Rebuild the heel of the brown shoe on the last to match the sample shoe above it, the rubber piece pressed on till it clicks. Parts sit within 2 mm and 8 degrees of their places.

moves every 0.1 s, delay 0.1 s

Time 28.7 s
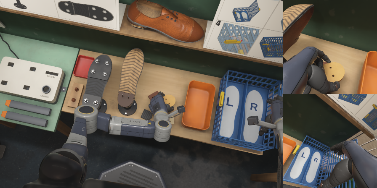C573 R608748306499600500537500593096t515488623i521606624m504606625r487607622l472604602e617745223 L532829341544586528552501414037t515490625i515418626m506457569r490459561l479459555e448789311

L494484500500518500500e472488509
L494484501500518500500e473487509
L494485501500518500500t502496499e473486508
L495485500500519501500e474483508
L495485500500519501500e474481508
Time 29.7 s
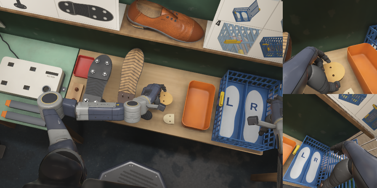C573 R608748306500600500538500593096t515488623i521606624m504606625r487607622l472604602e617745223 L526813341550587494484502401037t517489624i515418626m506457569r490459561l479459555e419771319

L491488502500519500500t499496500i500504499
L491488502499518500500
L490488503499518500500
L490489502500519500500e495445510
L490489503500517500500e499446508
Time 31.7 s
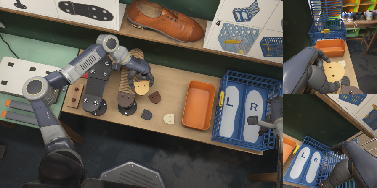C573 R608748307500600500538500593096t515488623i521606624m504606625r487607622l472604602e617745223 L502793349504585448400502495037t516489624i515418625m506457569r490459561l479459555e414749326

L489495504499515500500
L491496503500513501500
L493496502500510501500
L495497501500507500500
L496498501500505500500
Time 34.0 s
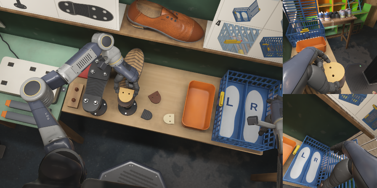C573 R608748306500600500538500593096t515488623i521606624m504606625r487607622l472604602e617745223 L487794341487583445402499522037t516489624i515418625m506457569r490459561l479459555e412749325

L498503498
L499501499
hold
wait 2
L500500499499500500500
L500501499499500499500
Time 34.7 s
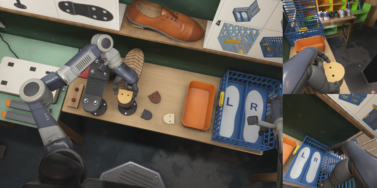C573 R608748307500600500538500593096t515488623i521606624m504606625r487607622l472604602e617745223 L486795340487583445402499522037t516489624i515418625m506457569r490459561l479459555e411750325

L500502499
L499502499
L499503499
L499503499
L499502499
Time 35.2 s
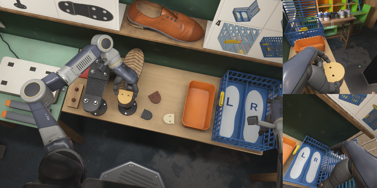C573 R608748307500600500538500593096t515488623i521606624m504606625r487607622l472604602e617745223 L486796340488582444402500522037t516489624i515418625m506457569r490459561l479459555e412751325

hold
hold
hold
L500505499e503499502
L500510499
L500512499
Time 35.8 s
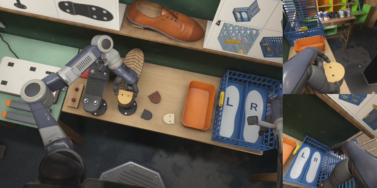C573 R608748306500600500538500593096t515488623i521606624m504606625r487607622l472604602e617745223 L486798340488582444402500522037t516489624i515418625m506457569r490459561l479459555e412751325

L499512499
L499509499
L499505499
L500502499
hold
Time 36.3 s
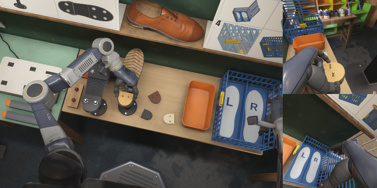C573 R608748307500600500538500593096t515488623i521606624m504606625r487607622l472604602e617745223 L486803340488582444402500522037t516489624i515418625m506457569r490459561l479459555e413754324

hold
hold
Rm500499500
Ri498500500m500485500r500492501l500499501
Ri496500500m500453485r500462496l502480507
Ri495500500m501445465r502437471l505448498
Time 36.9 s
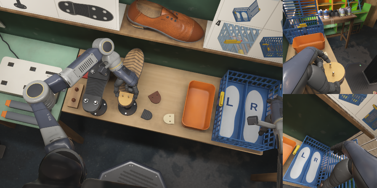C573 R608748307500600500538500593096t515488623i520606624m504597625r487602622l472603603e617745223 L487804340488582444402500522037t516489624i515418625m506457569r490459561l479459555e413754324

Rm502458453r502446450l507437471
Ri498500500m502482464r502473451l505458452
Rr501495472
Rm501498494l501500484
Rl501500498
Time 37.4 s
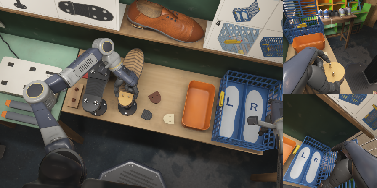C573 R608748306500600500538500593072t515488623i516605624m506544576r490540568l478539563e617745223 L486804340488582444402500522037t516489624i515418625m506457569r490459561l479459555e413754324

R495503501500499501500t500508501i500492501r500500499l500500497 Lt500498500i500502500
R489510505501497502500t500512501i500489501l500501497 Lt499500500i500500501
R482517510502494503500t500512501i500488501 Lt500502500i500498500
R476523514502492504500t500512500 Lt500503500i500497500
R471527516502490505500t500510501i500489501m500500499r500500499l500500499 L499495499t500504500i500496499
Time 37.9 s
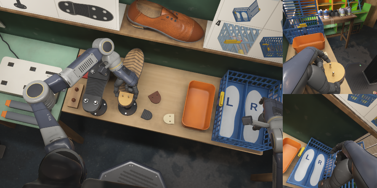C573 R602754310496600501532500595053t515500624i516593625m506543574r490540567l479539560e617749225 L486804340488582444402500522039t516491624i515417625m506457569r490459561l479459555e413754324

R468530518502489506500t500503500i500496500m499500500l501500500e492524511 L499487499t500504500i500496500m500500501r500500501l500500501
R467532519502489507500t500508500i500492500e491523511 L497477499500498498500m500500503r500500502l500500502
R467532519502490507500t501521498i501482499m500500497r500501498l500500498e490523512 L494469499500495496500t499501500m500500504r500500503
R467531518501490507500t500503500i500496500m501500500r500501500l499500500 L490469500500492494500m500500504l500500502
R467531519501489506500t500494500i499506500r500500501l500500501 L486475501500489492500r500500502e474499483
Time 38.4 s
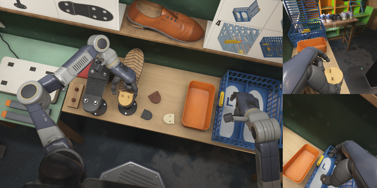C573 R585771321484599502512500599027t516518624i516576626m506543573r490540565l479539558e612762230 L485793340494583444402504517046t516495624i515412625m506457572r490459563l479460557e409751323

R467532519501489506500m500500502 L484480501501486490500m500500502r500500502l500500501e470503477
R467532519501489507500 L483481500501485489500l500501501e470508473
R467532519501489507500 L484482500502486489500e473510472
R467532520500489507500 L485484500503486490500r500501501l500501501e477511472
R468532520500490507500 L485484500503486490500e479512470
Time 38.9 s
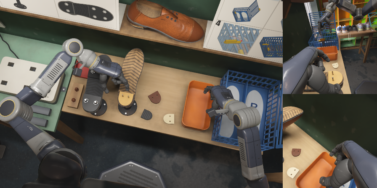C573 R566789331471596497491500600042t515508625i515587626m506543574r490540566l479539560e605773238 L478782341524583449403523492045t515495624i515412625m506457574r490459565l478460558e393753310

R468532519500490506500 L485485500503486490500e481513468
R468532519499489506500 L485486499504485490500e484515467
R467532519499489507500 L485486499504485490500e486514466
R468532519499490507500 L485486499505486491500l501500501e488513466
R468533519499490506500 L486486498505486491500e491514466
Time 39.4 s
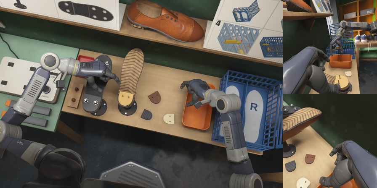C573 R547807342461591488470500596042t515508625i515587626m506543574r490540566l479539560e596779249 L471774342551579466415542468045t515495624i515412625m506457574r491460566l478461559e383761292

R468533519499490506500 L487486498506485491500
R468533519498490506500 L487486498506485492500
R470532517498491506500 L488486497506486493500
R474531513499493505500 L489487496507486493500
R480528507500495503500 L491488494507486494500e503513467
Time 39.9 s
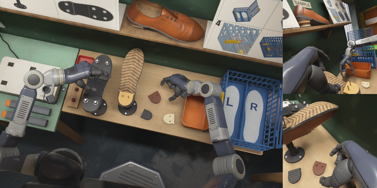C573 R530825352454586476453500588042t515508625i515587626m506543574r490540566l479539560e582780265 L464767342569572491433558453045t515495624i515412625m506457574r491460566l479461560e380769272

R487523501500497501500 L495488491506487496500e515526473
R493515498 L498490491506490497500e533546485
R498507498 L500493493504492498500e541549495
L500496496502494499500e531532500
R501499500 Le514513501
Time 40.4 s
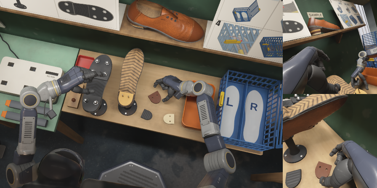C573 R525834353454585474450499586042t515508625i515587626m506543574r490540566l479539560e575781269 L462762340573567513448567447045t515495624i515412625m506457574r491460566l479461560e393787260

hold
hold
hold
hold
hold
R501498498 L502499498
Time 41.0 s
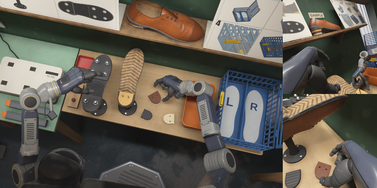C573 R525834353454585474450499587042t515508625i515587626m506543574r490540566l479539560e575781269 L462761340573567514448567447045t515495624i515412625m506457574r491460566l479461560e396791260

R501498497
hold
hold
hold
R498508498
R495516496
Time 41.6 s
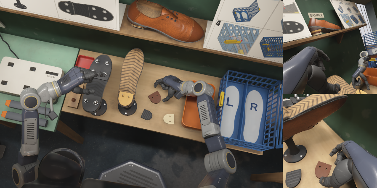C573 R525834353454585474450499587042t515508625i515587626m506543574r490540566l479539560e575781269 L462761340573567514448567447045t515495624i515412625m506457574r491460566l479461560e396790260

R494521495
R494522495
R495519495
R496514496
R498509497
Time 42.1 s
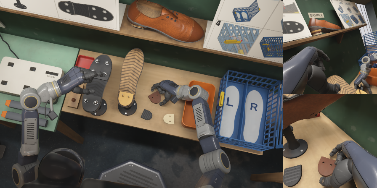C573 R522845351454585474450499586042t515508625i515587626m506543574r490540566l479539560e571784269 L462761340573567514448567447045t515495624i515412625m506457574r491460566l479461560e396790260

R499506498
hold
Rt499500500
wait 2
Rt499505500i500497500
Rt499512500i500489500
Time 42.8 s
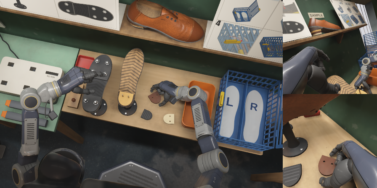C573 R521847351454585474450499586043t516506624i515587626m506543574r490540566l479539560e569785269 L462761340573567514448567447045t515495624i515412625m506457574r491460566l479461560e396790260

R500501498501500501500
Rt499511500i500490500
Rt498500500i500498500
Rt499502499i501496499m500500498r500500498l500500498
Rm500500497r500500497
Rt498505499i501495499m500500497l500500497
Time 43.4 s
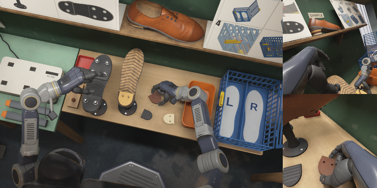C573 R521847351453585474450499586034t517511625i515579626m506543574r490540566l479539560e569785269 L462761340573567514448567447045t515495624i515412625m506457574r491460566l479461560e396790260

Rt498505500m500500497r500500497
Ri500496500m500500497l501501498
hold
Rr500501498l500501498
R501496498
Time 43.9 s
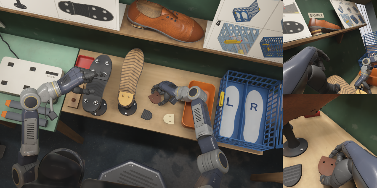C573 R521847351453585474450499587034t517511624i515578625m506543569r490540562l479540556e569785269 L462761340573567514448567447045t515495624i515412625m506457574r491460566l479461560e396790260

R502490499
R503482500500501500500e511496498
R503475499500502500500
R499468496500506500500t501505500
R494463492500510500500
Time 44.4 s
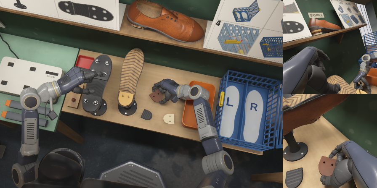C573 R522839351453585476452499588034t515512624i515578625m506543569r490541560l478540555e574784267 L462761340573567514448567447045t515495624i515412625m506457574r491460566l479461560e396791260

R490457488500514500500
R487453485500517501500e519502479
R486453484500518501500
R485455485500518500500
R483456485500518500500
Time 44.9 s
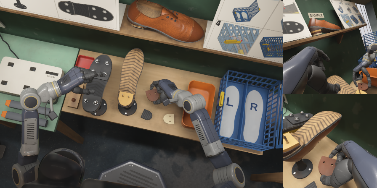C573 R516815345448585491480498598034t515512624i515578625m506543569r490541560l478540555e583786256 L462761340573567514448567447045t515495624i515412625m506457574r491460566l479461560e396790260

R482457485499518501500
R482460487499517501500
R481465489500516501500
R483471491500513500500
R486477492500510500500e493492518
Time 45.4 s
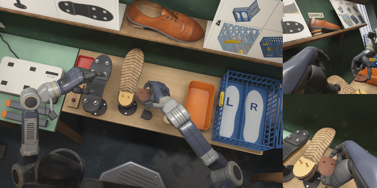C573 R506794339447585507511498599034t515512624i515578625m506543569r490541560l478540555e582786258 L462761340573567514448567447045t515495624i515412625m506457574r491460566l479461560e396790260

R490484494500507500500t502505500e495492514
R494489496500505500500
R497494497
hold
hold
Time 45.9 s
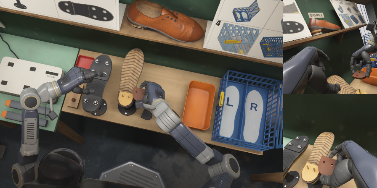C573 R501788338449585513521498598034t517512624i515578625m506543569r490541560l478540555e579783264 L462761340573567514448567447045t515495624i515412625m506457574r491460566l479461560e396790260

R501499499
R500499499
R493500499
R486501499
R480501499
R477503498499500500500
R478507498
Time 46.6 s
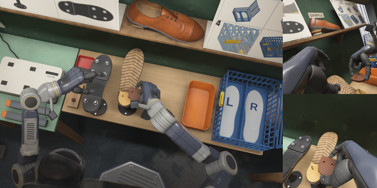C573 R496788338449585512521499598034t517512624i515578625m506543569r490541560l478540555e575783267 L462761340573567514448567447045t515495624i515412625m506457574r491460566l479461560e396790260

R481509499t499505500e490499507
R487510499
R494510499
R498508498
R500505498
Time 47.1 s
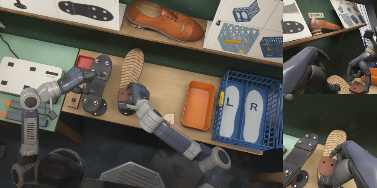C573 R487793338449585511521499598034t516512625i515578625m506543569r490541560l478540555e570783270 L462761340573567514448567447045t515495624i515412625m506457574r491460566l479461560e396790260

hold
hold
hold
R500500499500501499500
R500501499500501498500
R500501499
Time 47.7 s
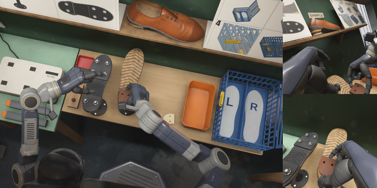C573 R487795338449585512522499598034t516512625i515578625m506543569r490541560l478540555e570784269 L462761340573567514448567447045t515495624i515412625m506457574r491460566l479461560e396790260

R500502499
R501503499
R501503498
R501502498
hold
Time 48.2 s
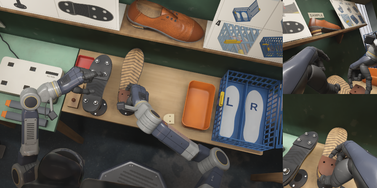C573 R487797338451586512522499598034t516512625i515578625m506543569r490541560l478540555e570784269 L462761340573567514448567447045t515495624i515412625m506457574r491460566l479461560e396790260

hold
hold
R500505499
R500510499
R501510498
R501507498
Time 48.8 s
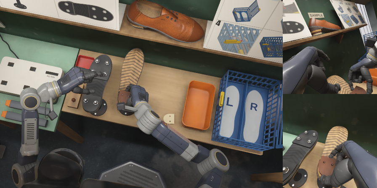C573 R487799338450586512522499598034t516512625i515578625m506543569r490541560l478540555e569786268 L462761340573567514448567447045t515495624i515412625m506457574r491460566l479461560e396790260

hold
hold
Rt501505500
hold
R500500499t501503500i500497500
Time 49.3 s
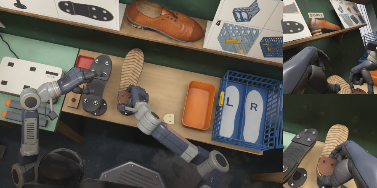C573 R487801338450586512522499598034t516512625i515578625m506543569r490541560l478540555e569787267 L462761340573567514448567447045t515495624i515412625m506457574r491460566l479461560e396790260

Rt500501500i500499500
Rt499499500i500501500
Rt499498500i500502500
Rt499496500i500503500
Rt500496500i500504500
Rt499498500i500505500m500500502r500500502l500500501
Rm500500503l501499503
